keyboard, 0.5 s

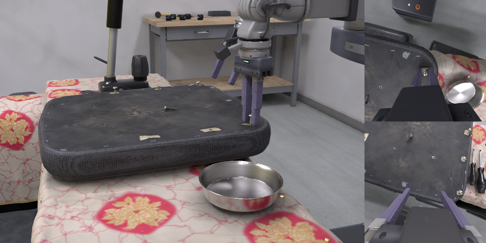R 114 261 1158, -41 88 -22, -47 0 88, 80. L 150 289 874, 0 100 0, 55 0 -83, 18. Camera 378, 0 32 95, 100 1 0

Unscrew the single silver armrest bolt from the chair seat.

L> q24 x8
